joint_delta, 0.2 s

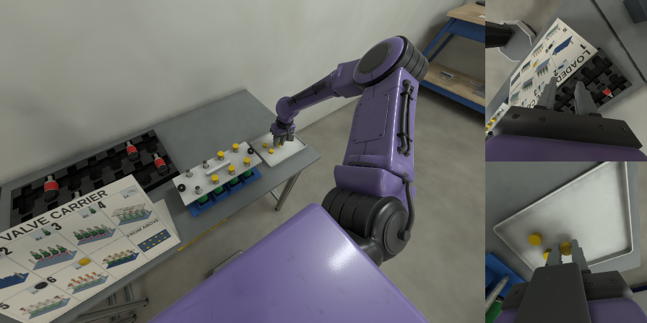R joints 132 47 -2 93 -36 -45 28, 465 -475 34, 0 0 -100, -25 -97 0, 23. L joints 139 73 59 98 -27 -132 15, 461 420 330, 0 0 -100, 83 56 0, 36. Torso joints 823. Base. Head -33 56. Camera 110 -39 667, 47 -30 -83, -54 -84 0

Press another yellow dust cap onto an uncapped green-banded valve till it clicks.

R575463503559521448503477 L499500500499499501498500 B500500500
